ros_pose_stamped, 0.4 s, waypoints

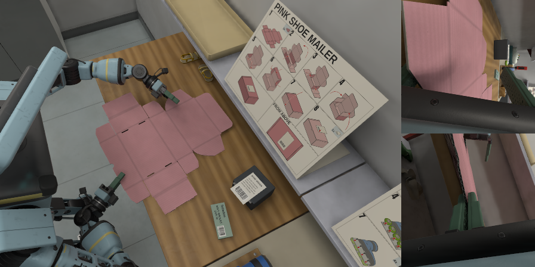R 344 -15 829, 84 53 5, 1 -12 99, 3. L 683 203 885, 49 -77 -41, -16 -54 83, 110. Base. Camera 422 -605 1905, 24 50 -84, 90 -43 0
right_pose: {position: {x: 0.3438, y: -0.0153, z: 0.8292}, orientation: {x: 0.363, y: 0.585, z: 0.653, w: 0.316}}
right_gripper: {position: 0.0027}
left_pose: {position: {x: 0.6828, y: 0.2030, z: 0.8851}, orientation: {x: 0.839, y: 0.053, z: 0.260, w: 0.476}}
left_gripper: {position: 0.1100}
base: {forward: 0.0000, left: 0.0000, turn_left: 0.000}

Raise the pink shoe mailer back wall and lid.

right_pose: {position: {x: 0.3428, y: -0.0126, z: 0.8232}, orientation: {x: 0.349, y: 0.604, z: 0.638, w: 0.327}}
right_gripper: {position: 0.0379}
left_pose: {position: {x: 0.6846, y: 0.1977, z: 0.8851}, orientation: {x: 0.838, y: 0.053, z: 0.260, w: 0.476}}
base: {forward: -0.0001, left: 0.0000, turn_left: 0.000}
